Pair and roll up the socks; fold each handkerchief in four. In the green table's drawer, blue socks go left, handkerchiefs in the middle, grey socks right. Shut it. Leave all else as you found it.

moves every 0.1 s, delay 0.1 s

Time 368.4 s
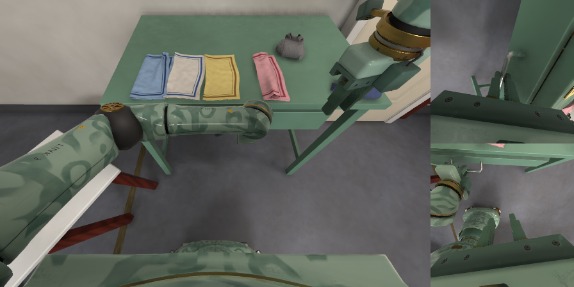C560 R563566308500600500597500526032e623516269 L523624337500586551500449586010e451568297 E500560

hold
L500501492
L500500485
L500500477
L500499473
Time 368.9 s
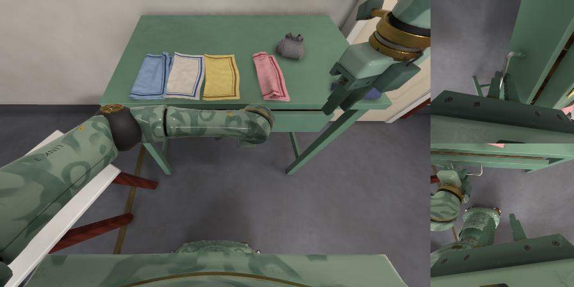C560 R563566308500600500597500526032e623516269 L523624332500586551500449586010e450569297 E500560

L500499470
L500499470498501500500
L500499468493501500500
L500499467489501500500
L500499467487500501500
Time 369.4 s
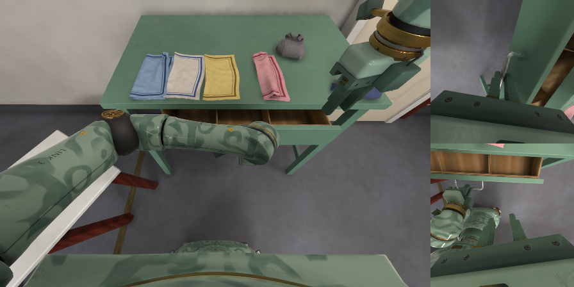C560 R563566308500600500597500526032e623516269 L522624316501590543500457590010e450572295 E500560

L500499467487501501503
L500499466487501500497
L500499466486501500495
L500500466486500500500
L500500467487500500497
